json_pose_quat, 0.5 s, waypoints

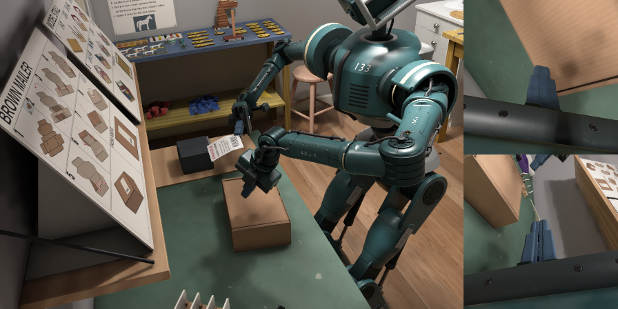R 401 -201 163, 52 86 -5, 12 -2 99, 0. L 499 95 151, 24 -39 -89, -45 77 -46, 0. Base. Camera 850 1035 884, -28 -81 -52, -93 37 -9
{"right": {"position": [0.401, -0.201, 0.163], "rotation": [0.149, 0.231, 0.685, 0.674], "gripper": 0.000}, "left": {"position": [0.499, 0.095, 0.151], "rotation": [0.069, -0.254, 0.938, -0.227], "gripper": 0.000}, "base": [0.000, 0.000, 0.000]}

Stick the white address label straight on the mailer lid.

{"right": {"position": [0.387, -0.021, 0.149], "rotation": [0.177, 0.255, 0.674, 0.671]}}
